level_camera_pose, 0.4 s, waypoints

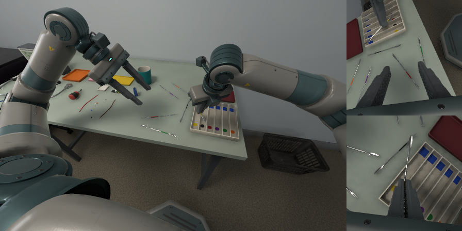R 114 381 385, -3 93 36, 96 -7 28, 3. L -114 295 381, 56 83 2, -36 27 -89, 61. Camera 462, 0 73 68, 100 0 0
R528595346497593536596493528003 L471574345556583502464527411061

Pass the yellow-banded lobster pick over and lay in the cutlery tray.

R534598348504596529600498493000
